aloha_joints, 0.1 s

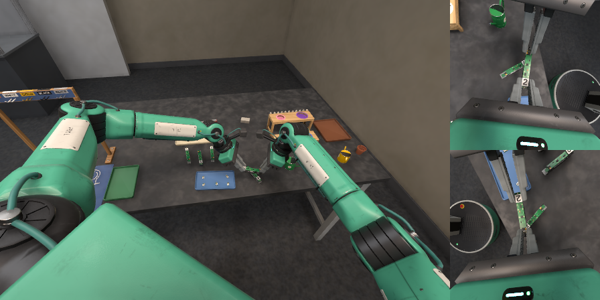R joints 58 -9 -60 48 -118 82 -63, 644 169 93, -13 33 -94, 94 35 -1, 8. L joints 68 55 -93 93 -79 41 -45, 614 247 88, 19 -54 -82, -94 -34 0, 14. Torso joints 732. Camera 126 44 724, 60 35 -72, 50 -86 0
[1.182, 0.963, -1.630, 1.621, -1.379, 0.713, -0.781, 0.13, 1.017, -0.163, -1.042, 0.841, -2.055, 1.435, -1.107, 0.07, 0.732]

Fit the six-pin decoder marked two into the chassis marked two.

[1.180, 0.960, -1.629, 1.619, -1.377, 0.709, -0.783, 0.00, 1.015, -0.158, -1.039, 0.843, -2.049, 1.433, -1.113, 0.00, 0.732]
